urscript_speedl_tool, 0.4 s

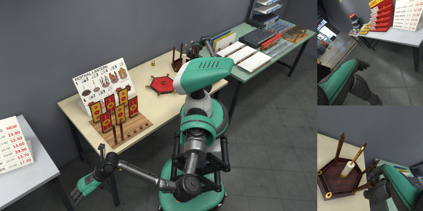R 360 1163 1863, -1 100 1, -17 -1 99, 30, tips 15 25 125, 24 69 126, 6 69 126, -10 41 63, -22 40 57. L -263 993 495, -1 100 0, 94 1 34, 96, tips 15 12 123, 21 -106 124, 4 -106 125, -13 -107 122, -28 -104 102. Base. Camera 1323, 2 69 72, 100 -3 0

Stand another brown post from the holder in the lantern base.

speedl(in_tool([0.000, 0.000, -0.007, 0.00, 0.00, 0.00]), a=5) # right
rq_move(174) # right
set_thumb([0.000, 0.000, 0.000]) # right
set_index([0.000, 0.000, 0.000]) # right
set_middle([0.000, 0.000, 0.000]) # right
set_ring([0.000, -0.003, 0.007]) # right
set_little([0.001, -0.003, 0.006]) # right
speedl(in_tool([0.000, 0.000, 0.000, 0.00, 0.00, 0.00]), a=5) # left
rq_move(0) # left
set_thumb([0.000, 0.000, 0.000]) # left
set_index([0.000, 0.000, 0.000]) # left
set_middle([0.000, 0.000, 0.000]) # left
set_ring([0.000, 0.000, 0.000]) # left
set_little([0.000, 0.000, 0.000]) # left
set_base([0.000, 0.000, 0.000])
